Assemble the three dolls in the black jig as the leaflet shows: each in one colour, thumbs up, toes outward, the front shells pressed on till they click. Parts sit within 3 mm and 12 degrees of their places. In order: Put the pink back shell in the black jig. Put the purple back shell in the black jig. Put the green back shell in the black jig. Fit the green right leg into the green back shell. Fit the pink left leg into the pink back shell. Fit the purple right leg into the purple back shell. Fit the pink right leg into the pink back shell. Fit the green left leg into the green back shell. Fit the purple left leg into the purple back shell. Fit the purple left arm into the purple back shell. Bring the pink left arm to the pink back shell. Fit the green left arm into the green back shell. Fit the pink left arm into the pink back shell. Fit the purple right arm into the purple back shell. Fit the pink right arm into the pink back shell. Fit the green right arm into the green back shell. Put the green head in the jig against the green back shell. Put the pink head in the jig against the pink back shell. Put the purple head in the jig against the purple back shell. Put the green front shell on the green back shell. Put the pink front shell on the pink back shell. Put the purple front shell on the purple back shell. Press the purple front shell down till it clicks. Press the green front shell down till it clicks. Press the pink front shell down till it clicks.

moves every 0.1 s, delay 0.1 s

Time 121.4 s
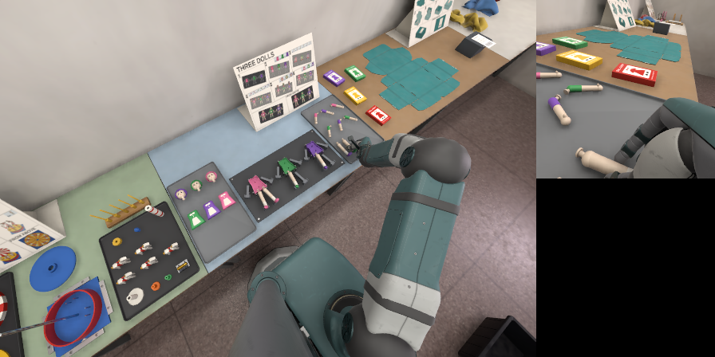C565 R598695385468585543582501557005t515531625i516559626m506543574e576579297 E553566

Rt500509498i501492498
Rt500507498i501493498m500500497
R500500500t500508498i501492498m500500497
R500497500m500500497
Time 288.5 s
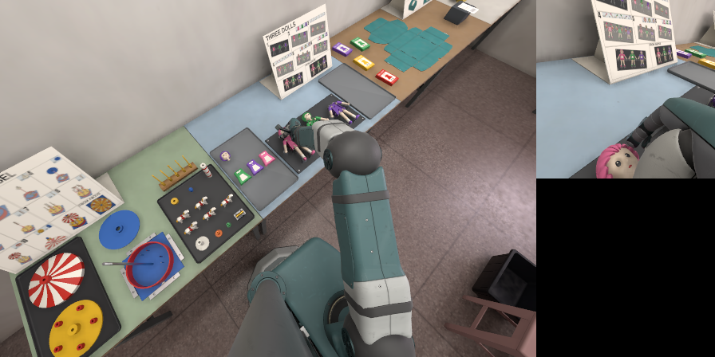C565 R518689399456587521543500590026t515518624i515574625m507545563e539580301 E553566

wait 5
R501501500
R501503500
R501505500
R501506500499500499500
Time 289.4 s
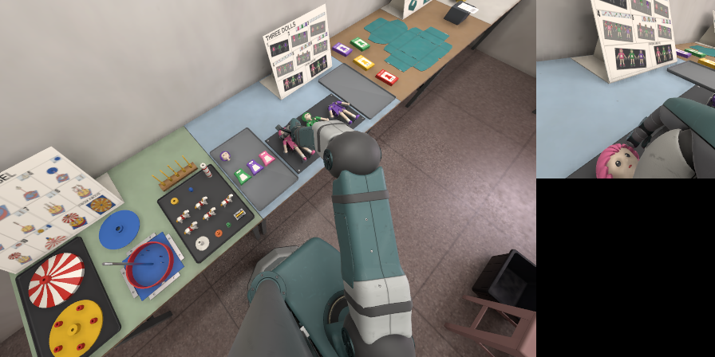C565 R518690399456587521543500590026t515518624i515574625m507545563e539581301 E553566

R501505500
R501503500500500500500t502511498
R500502500
hold
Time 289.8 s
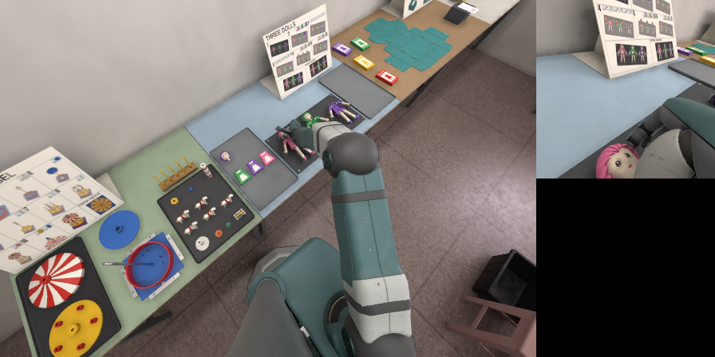C565 R518691399456588521543500590026t516519624i515574625m507545563e540582301 E553566

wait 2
Rt500505499i500495499
Rt499500500i500499500
Rt500498500i500502500
Rt500496500i500504500
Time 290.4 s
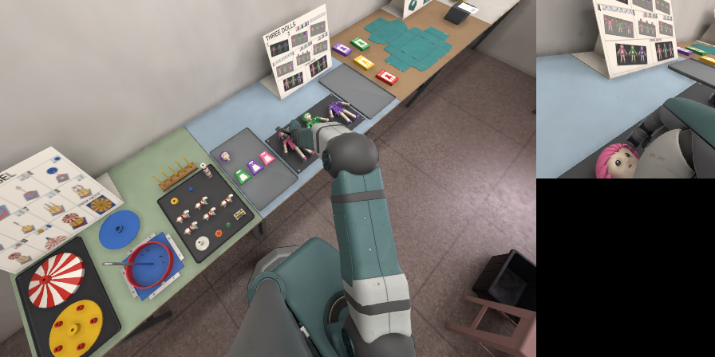C565 R518692399456587521543500590027t516517624i515575625m507545563e539582301 E553566

Rt500496500i500504500
hold
Rt500499500i500502500m500499504
Rm500498507
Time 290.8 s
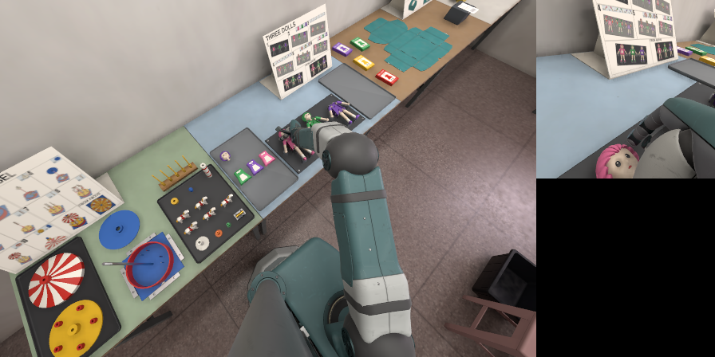C565 R518692399456587521543500590033t516513624i515579625m507545563e539582302 E553566

R500498499m500498507
R500494499i501501500m500500506
R500486500t499500500m500501504
R499476500i500501500
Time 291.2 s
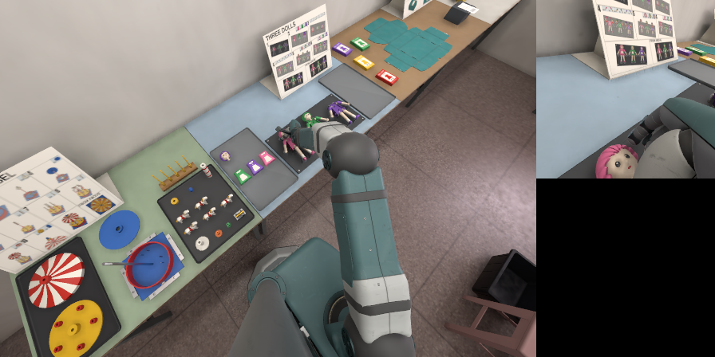C565 R518690398456587521543500590033t516514624i515580625m507543572e540580301 E553566

R493469497500499500500m499500502
R483468491500498501500
R476473489501497501500m500500501
R475482489501496501500
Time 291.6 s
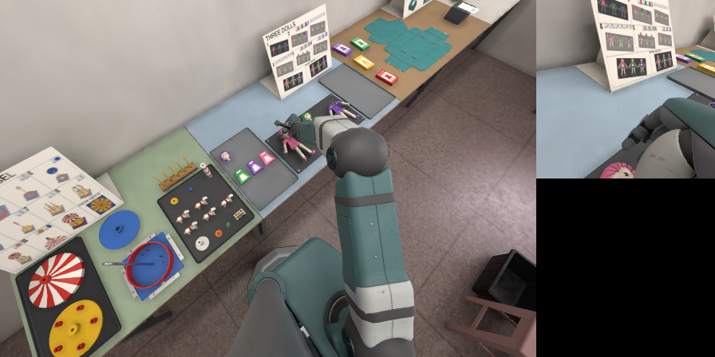C565 R514678396455587520541500591033t515513624i515580625m506543574e538571296 E553566

R482491492
R490497495
hold
hold
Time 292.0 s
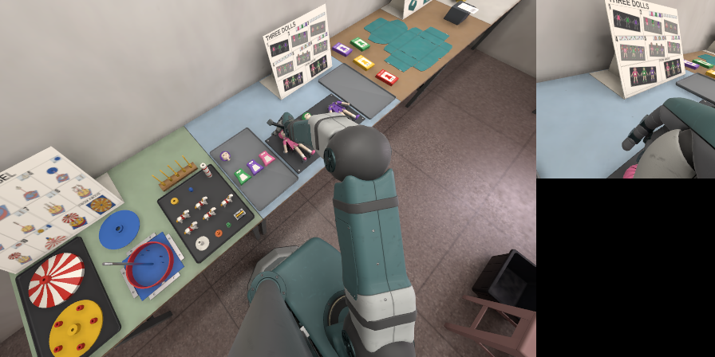C565 R508675394454587519538500592034t515513624i515580625m506543574e536569295 E553566

R500500500
B497500500
B489500499
B476500499
B463500498
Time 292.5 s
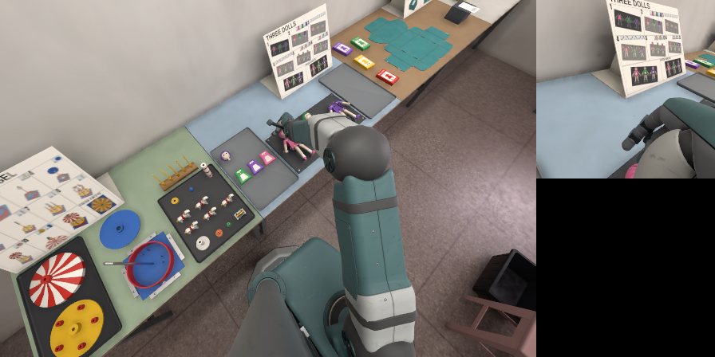C565 R507675393454586519538500592034t515513624i515580625m506543574e534569293 E553566

B451500498
B442500497
B436500497
B433500497
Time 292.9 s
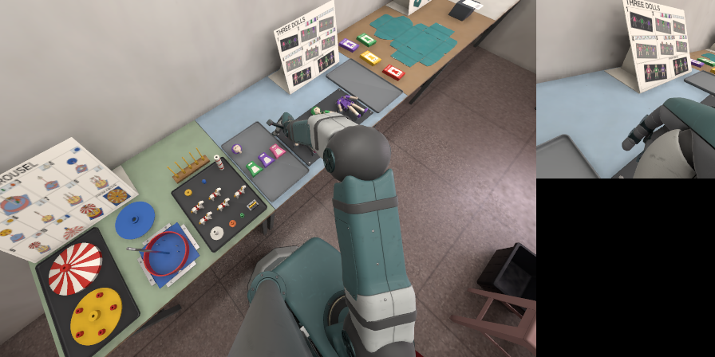C565 R508675394454587519538500592034t515513624i515580625m506543574e533569292 E553566

B432500497
B434500497
B439500497
B447500498
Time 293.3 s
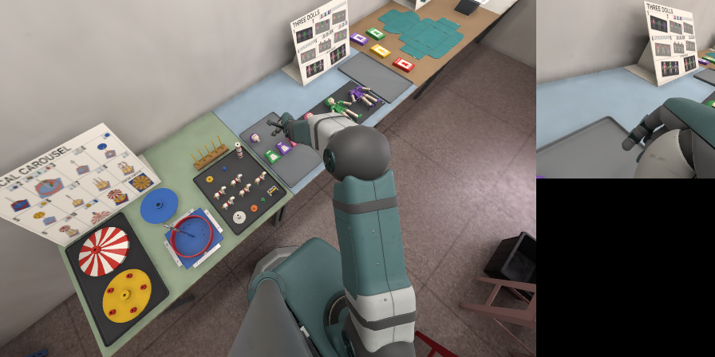C565 R508675394454587519538500592034t515513624i515580625m506543574e534569293 E553566

B457500498
B469500499
B482500499
hold
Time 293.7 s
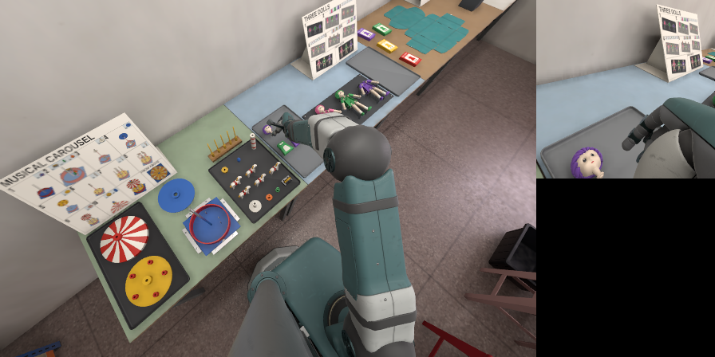C565 R508675394454587520538500592034t515513624i515580625m506543574e536569295 E553566

hold
hold
hold
R496502506t500498500i500502500 B500500500
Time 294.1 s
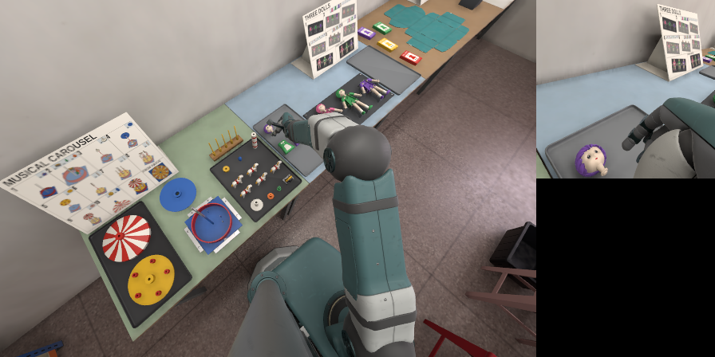C565 R508675394454587519538500592034t515513624i515580625m506543574e536569295 E553566

R493505514500499500500
R487510524500498499500
R483513530500497499500
R484516527500498499500
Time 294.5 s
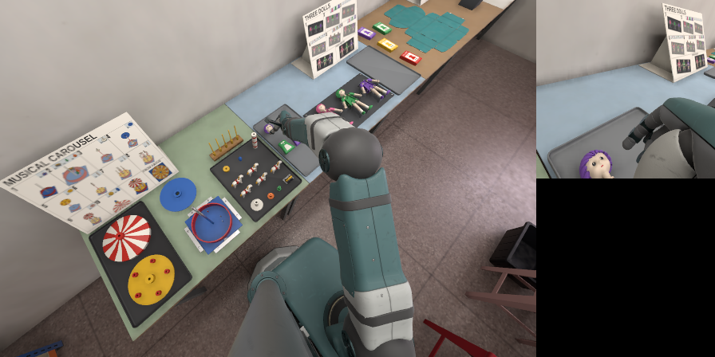C565 R504678401454587518536500593036t515512624i515582625m506543574e534578299 E553566

R489518519500498499500
R495520510
R498521504
R500520500
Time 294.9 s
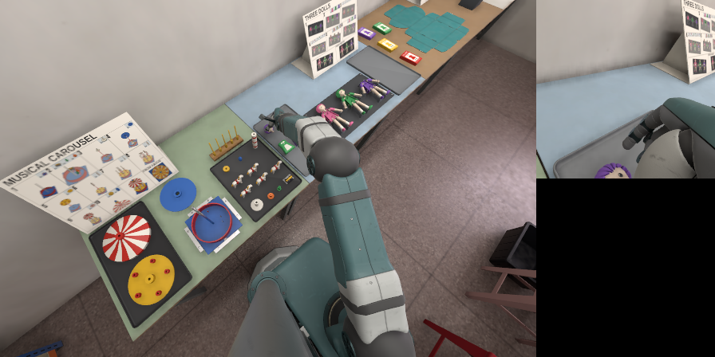C565 R500685407455588517534500594036t515512624i515582625m506543574e532589302 E553566

R501518499
R501513499
R501508500
hold
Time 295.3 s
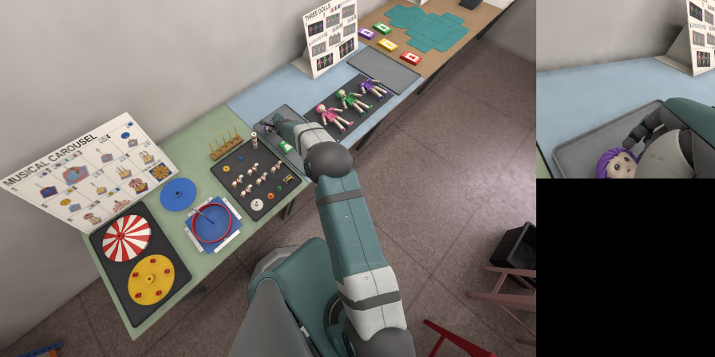C565 R500692407455587517534500594036t515512624i515582625m506543574e532593303 E553566

hold
hold
Rt500506500i500495500
hold
Ri500495500
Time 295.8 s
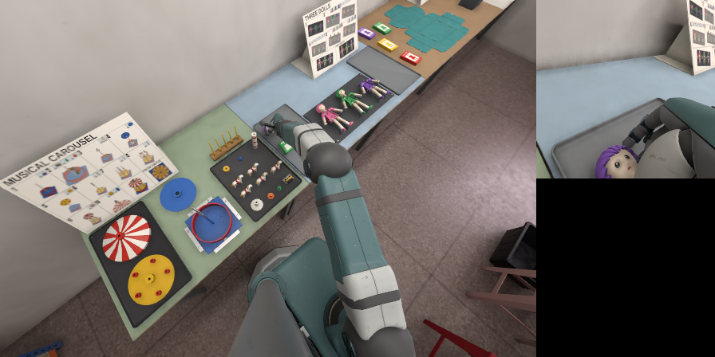C565 R500692407455587517534500594032t515514624i515580625m506543574e532593303 E553566

Rt500504500i500495500
Ri500495500
Rt501500500i500499500
Rt501504500i501496500m500500499
Rt501509499i501492499m500500497
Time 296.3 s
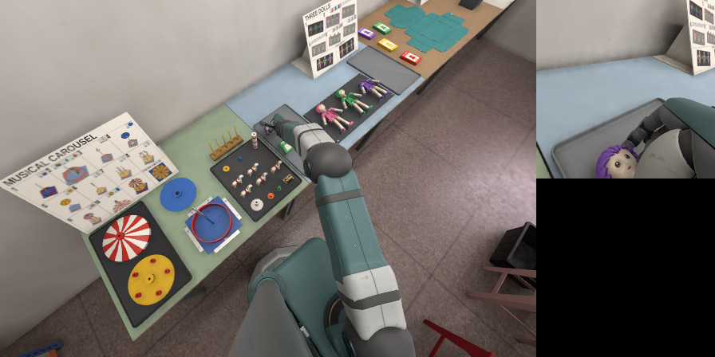C565 R500692407455587517534500594028t515517624i515576625m506543574e532593303 E553566

Rt500510499i501490499
Rt500512498i501489498m500500497
R500498500m500500497
R500494500m500500497
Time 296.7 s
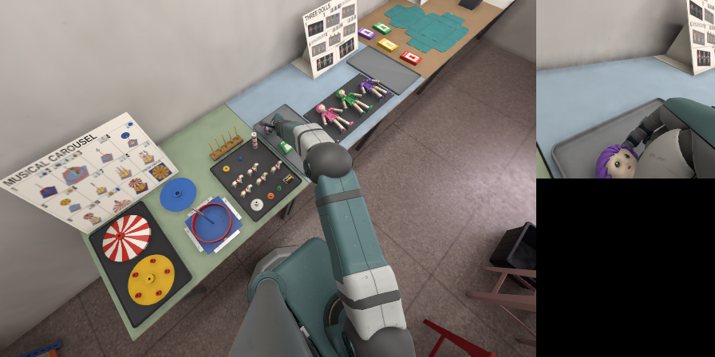C565 R500692407455587517534500594026t515518624i515574625m506544571e532593303 E553566

R500485499m500500497
R502473499
R509465494500502501500m500500497
R520465487499504501500
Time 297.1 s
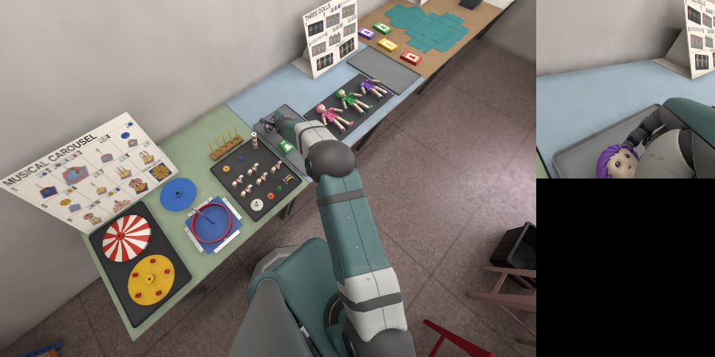C565 R501685407455587517535499594025t514519624i515575625m507544568e533585301 E553566

R526471483499505501500t502511498m500500497
R524480484499504501500
R517489488500503501500
R508496494t501511499m500501498
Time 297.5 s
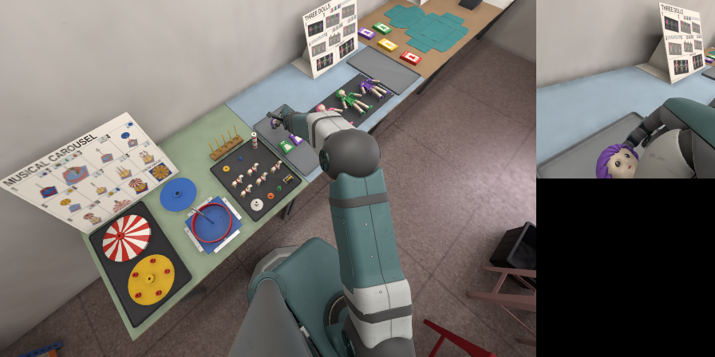C565 R510674401454587520540501591025t515519624i515575625m507544564e537573297 E553566

hold
R500501500499500500500
hold
hold
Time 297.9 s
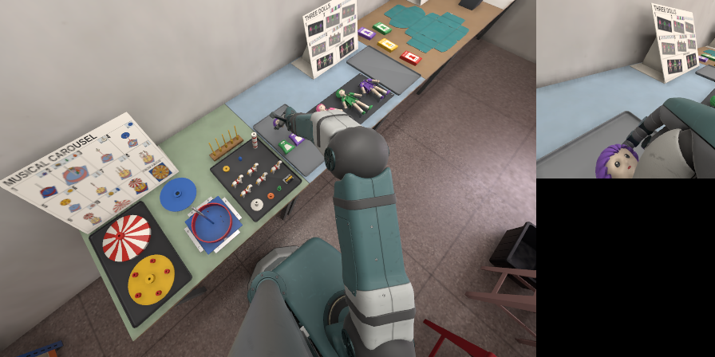C565 R511674400454587520541501591026t515519624i515575625m507545563e537572297 E553566

B502500500
B507500500
B514500501
B522500501
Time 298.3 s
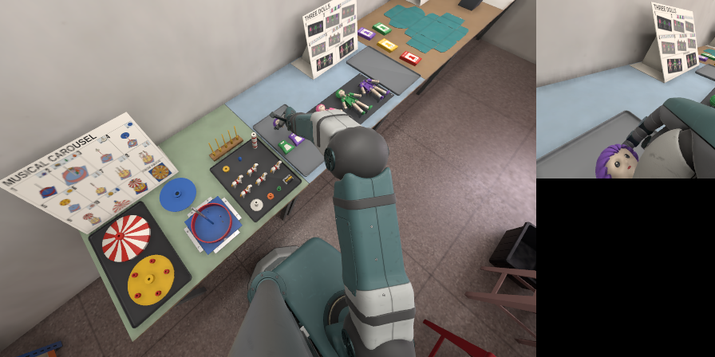C565 R511674401454587520541501591026t515519624i515575625m507545563e538572298 E553566

B530500502
B537500502
B544500503
B551500503
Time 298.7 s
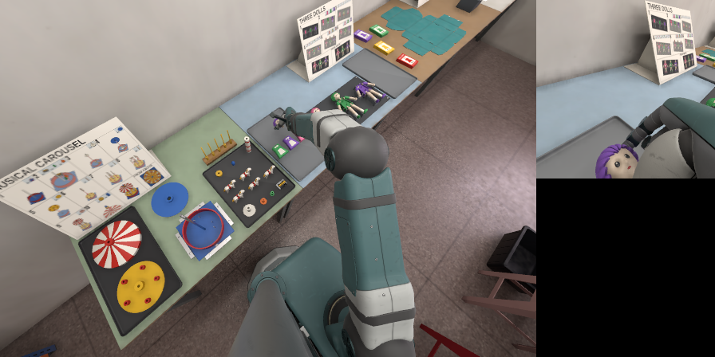C565 R511674400454587520541501591026t515519624i515575625m507545563e539572298 E553566

B557500503
B561500503
B565500503
B570500503
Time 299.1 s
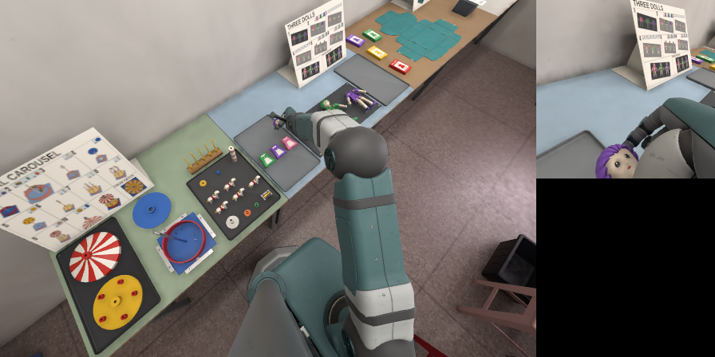C565 R511674400454587520541501591026t515519624i515575625m507545563e540572299 E553566

B573500504
B575500504
B577500504
B577500504
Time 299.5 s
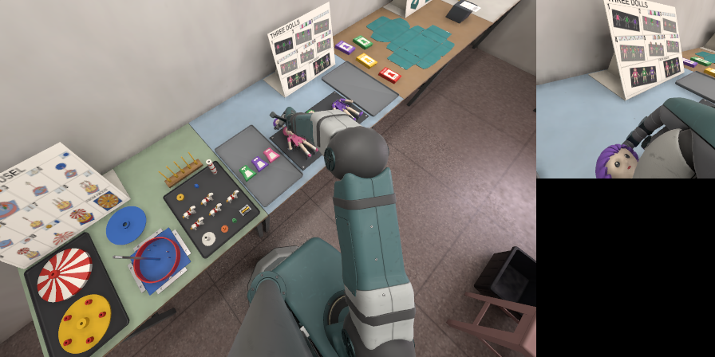C565 R511674400454587520541501591026t515519624i515575625m507545563e540572299 E553566

B577501504
B575501504
B574500502
B571500501
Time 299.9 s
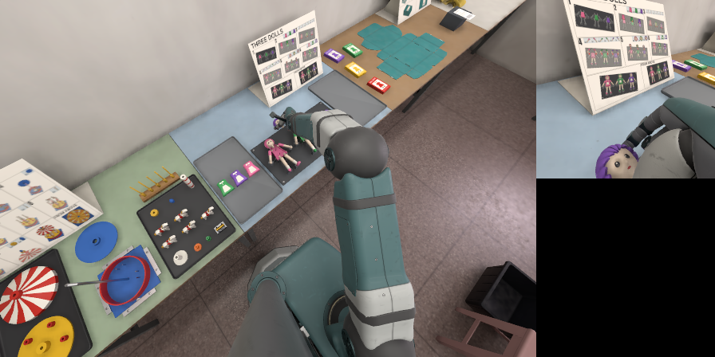C565 R511674400454587520541501591026t515519624i515575625m507545563e540572299 E553566

B568500502
B562500503
R499499499 B558500503
B552500503
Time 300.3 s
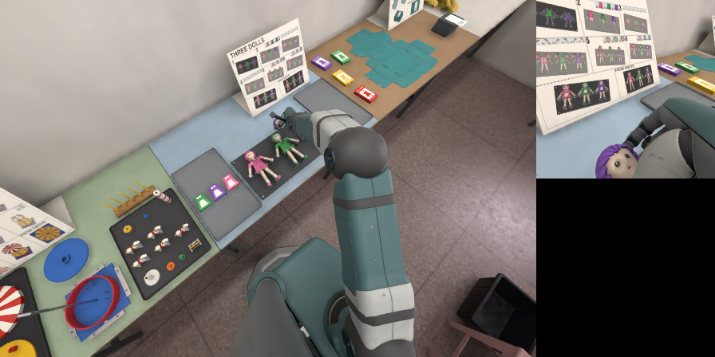C565 R511674400454587520541501591026t515519624i515575625m507545563e539572298 E553566

B547500503
B540500502
B533500502
B525500501
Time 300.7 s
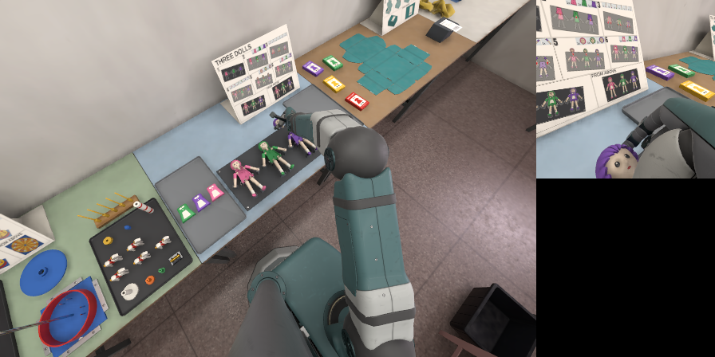C565 R511674400454587520541501591026t515519624i515575625m507545563e538572297 E553566

B517500501
B509500500
hold
hold
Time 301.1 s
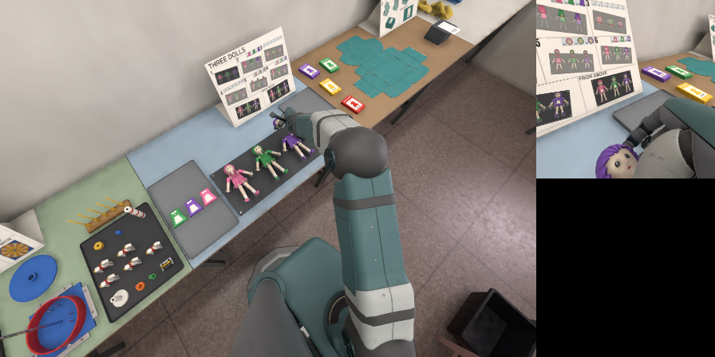C565 R511674400454587520541501591026t515519624i515575625m507545563e537572297 E553566

hold
hold
R505505500 B500500500
R511510501499501499500
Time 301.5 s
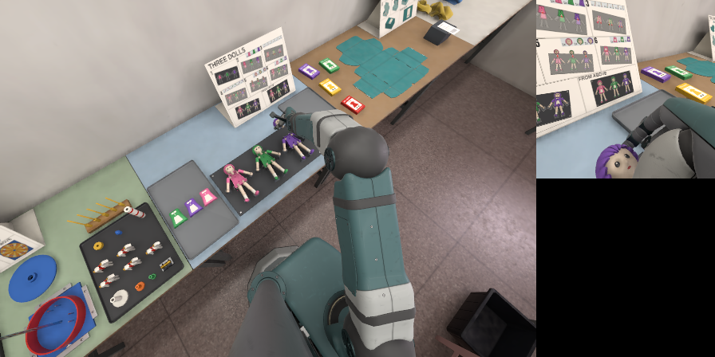C565 R511674400454587520541501591026t515519624i515575625m507545563e537572297 E553566

R516518501498501498500
R517523501498501498500
R512525500
R506523500
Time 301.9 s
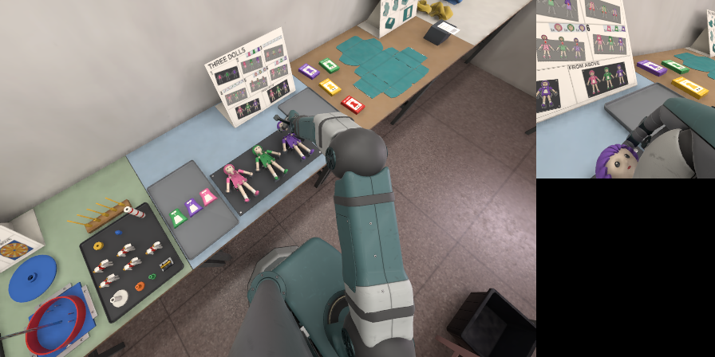C565 R516681401456588518542502591026t515519624i515575625m507545563e539576299 E553566

R502517500
R501511500
hold
hold
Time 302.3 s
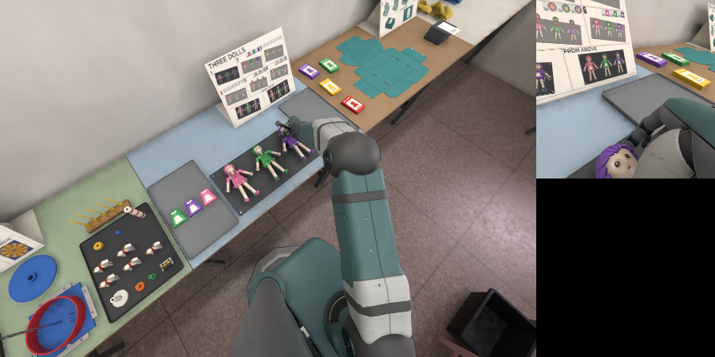C565 R518689401456588518543502590026t515519624i515575625m507545563e539582301 E553566

R500500500
hold
hold
R500501500
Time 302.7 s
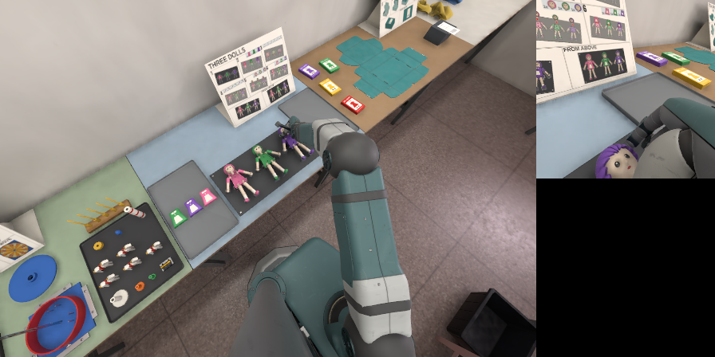C565 R518689401456588519543502590026t515519624i515575625m507545563e539582301 E553566

R501503500499501501500
R501505500
R501507500
R500506499
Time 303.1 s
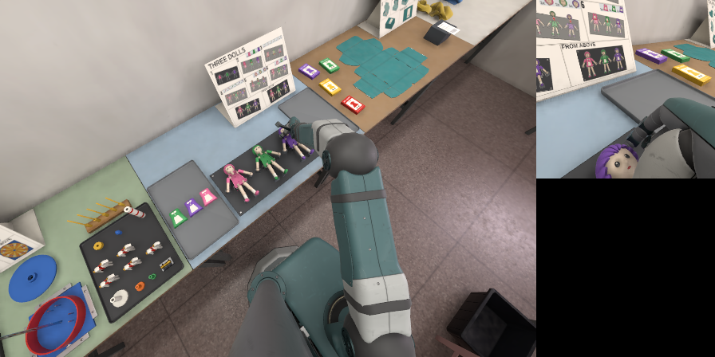C565 R518691401456588518544503590026t515519624i515575625m507545563e539583302 E553566

R500504500
R500501500
hold
hold
hold
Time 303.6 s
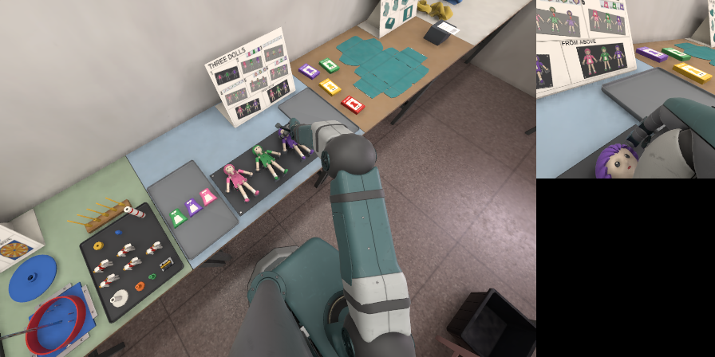C565 R518692401456588518543503590026t515519624i515575625m507545563e539584302 E553566

hold
hold
Rt500511498
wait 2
R499500500t500506499i501495499
Rt501500500i500499500
Rt500498500i500502500
Rt500496500i500504500
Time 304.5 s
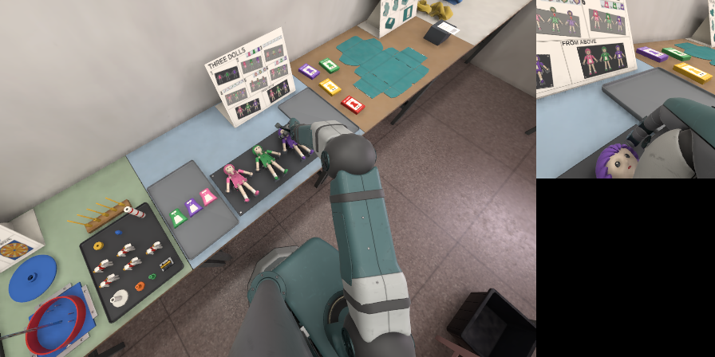C565 R518692401456588518543503590028t515517624i515576625m507545563e539584302 E553566

Rt500496500i500504500
Rm500500501
Rm500499505
Rm500499506
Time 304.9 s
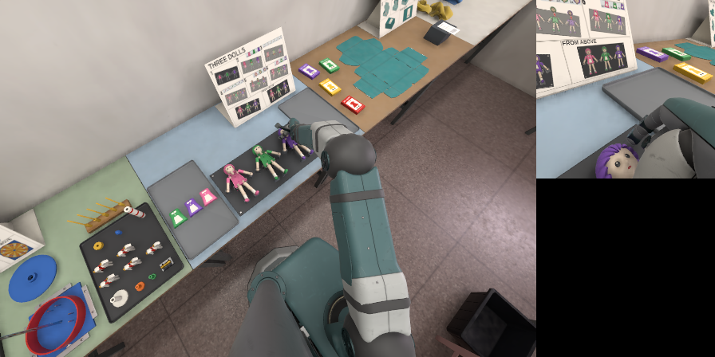C565 R518692401456588518543503590033t515514624i515580625m507544563e539584302 E553566

R501498499m500500506
R501494499m500500506
R501486500m500500505
R501476500500501501500m500500504
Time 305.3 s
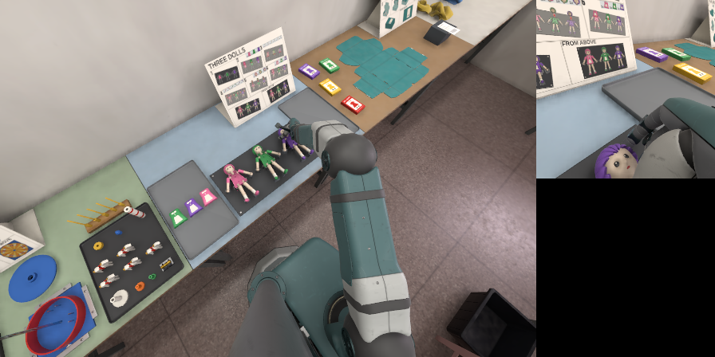C565 R518690401456588518543503590033t515513624i515580625m507544571e539582301 E553566

R509473499501503502500
R523475498502506503500
R538483497503510504500
R550492495505513506500
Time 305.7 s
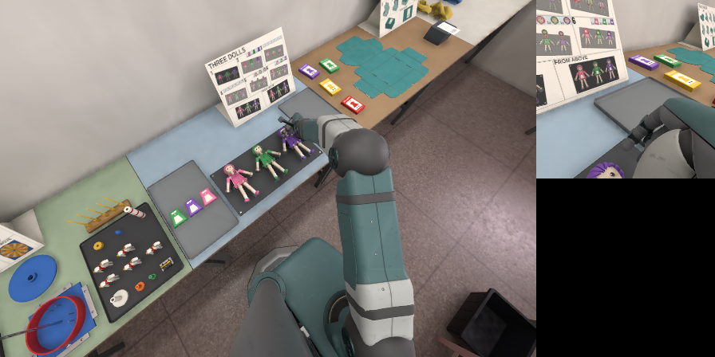C565 R524680401455586523549503587034t515513624i515580625m507544574e544574298 E553566

R557498491506515507500
R559500489506516507500
R558500488506516507500
R557500487507515507500
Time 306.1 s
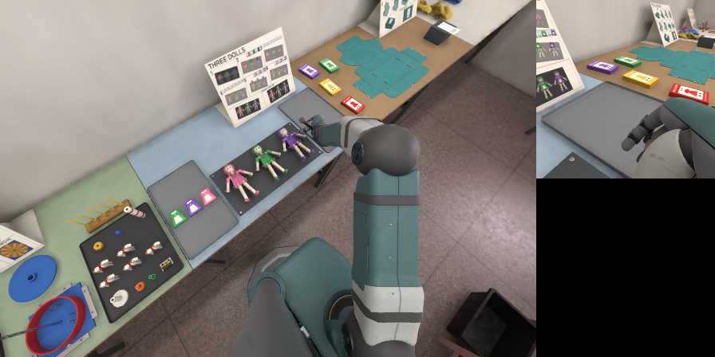C565 R546679398453579539566502575034t515513624i515580625m507544574e553571297 E553566

R550500487506513506500
R538500489504510504500
R523500493503506502500
R511500496
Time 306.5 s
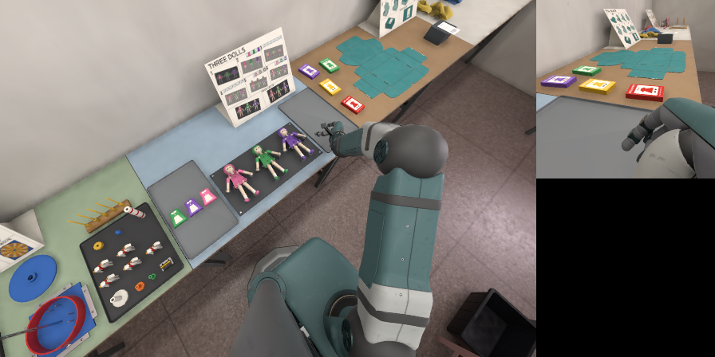C565 R564678394455572553577502563034t515513624i515580625m507544574e560570296 E553566

hold
hold
hold
B499500500
B495500500
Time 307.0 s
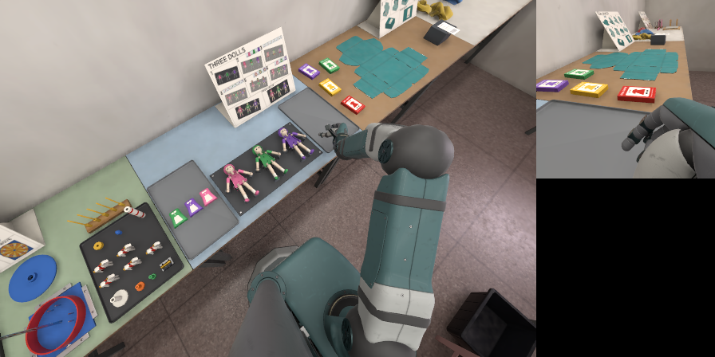C565 R565678393456572554578501562034t515513624i515580625m507544574e561570296 E553566

B488500499
B481500499
B475500499
B469500498
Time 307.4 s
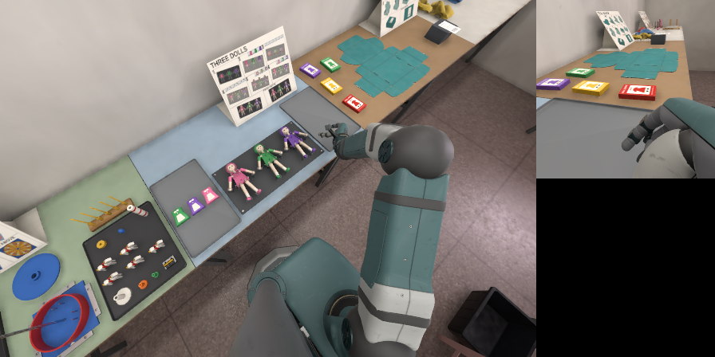C565 R565678393456572554578502562034t515513624i515580625m507544574e559570295 E553566

B463500497
B457500497
B451500497
B447500497
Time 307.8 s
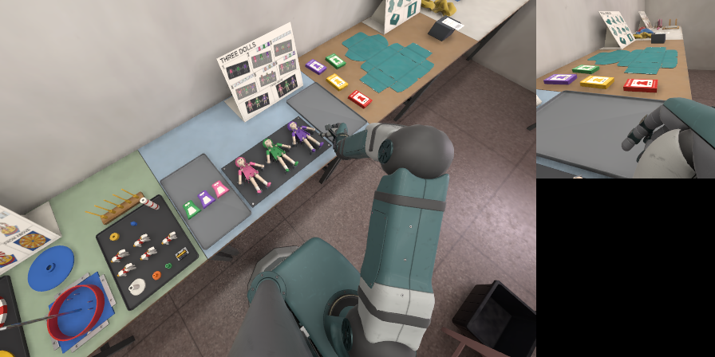C565 R565678393456572554578502562034t515513624i515580625m507544574e560570296 E553566

B442500497
B438500496
B434500496
B430500496
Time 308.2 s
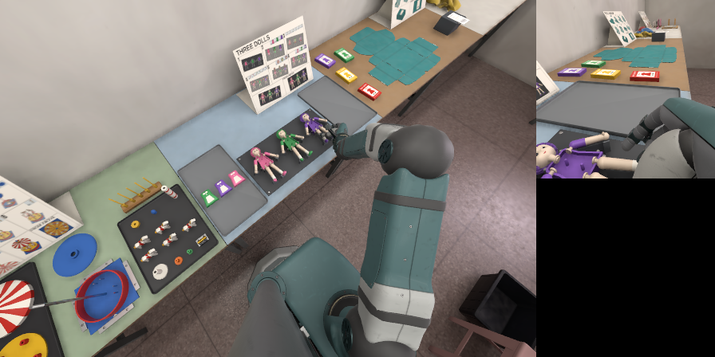C565 R565678393456572554578502562034t515513624i515580625m507544574e558570294 E553566

R500500500 B427500496
B425501495
B424501495
B422500496
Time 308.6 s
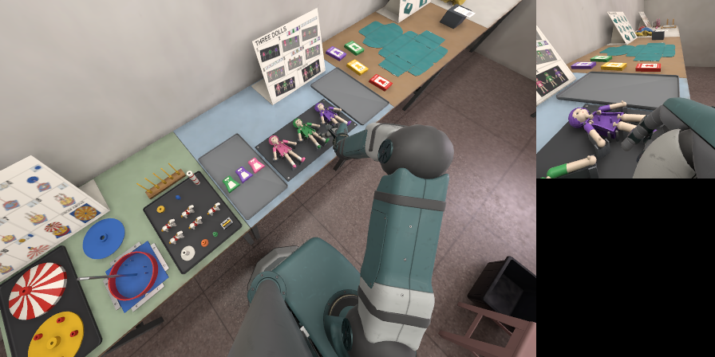C565 R565678393456572554578501562034t515513624i515580625m507544574e558570293 E553566

B422500498
B421500496
B421500495
B422500496
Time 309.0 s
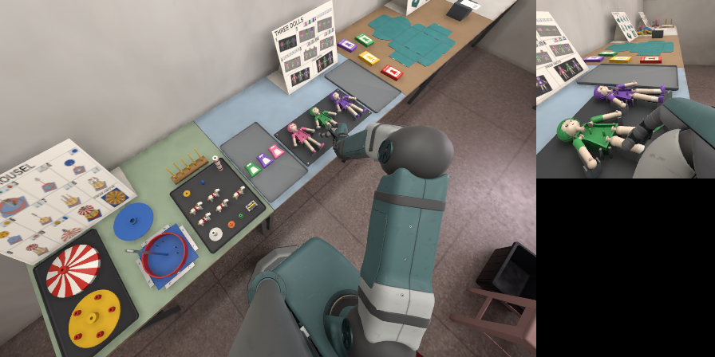C565 R565678393456572554578501562034t515513624i515580625m507544574e561570296 E553566

B424501495
B427501495
B429500497
B433500499
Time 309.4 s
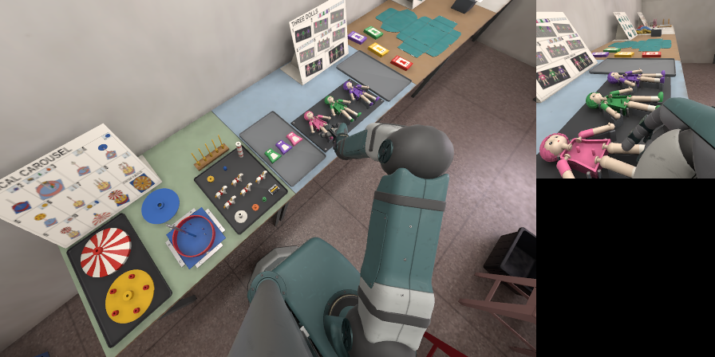C565 R565678393456572554578501562034t515513624i515580625m507544574e558570294 E553566

B436500497
B440500496
B444500497
B449500497
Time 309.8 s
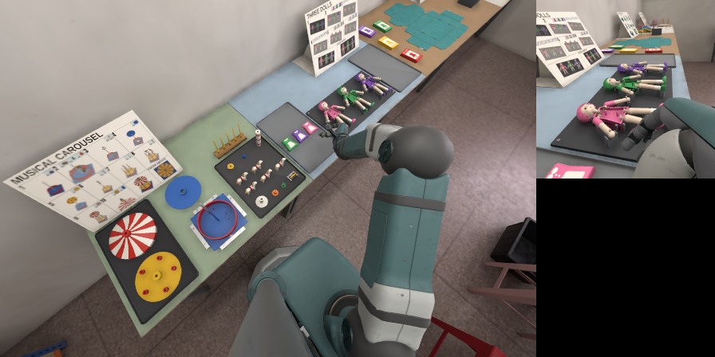C565 R565678393456572554578501562034t515513624i515580625m507544574e558570294 E553566

B455500497
B460500497
B466500498
B472500498
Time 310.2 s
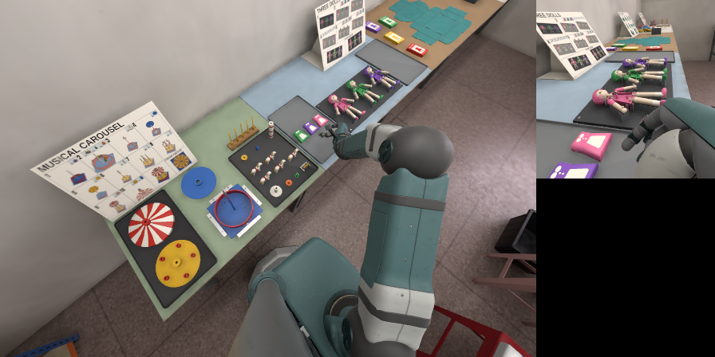C565 R565678393456572554578501562034t515513624i515580625m507544574e559570295 E553566

B479500499
B485500499
B492500500
hold
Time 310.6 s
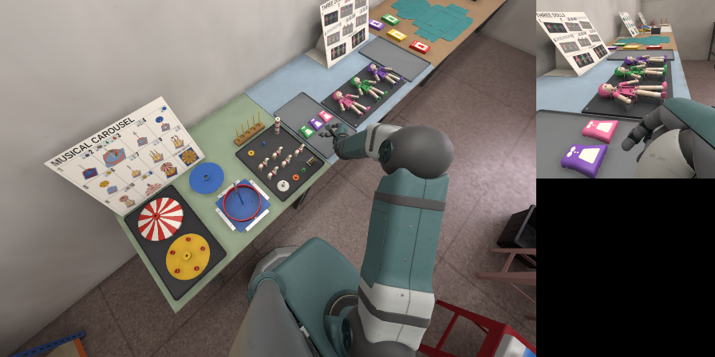C565 R566678393456572554578501562034t515513624i515580625m507544574e561570296 E553566

hold
R496503505500499500500t500498500i500503500
R489505510500498500500
R479510518500496500500t500498500
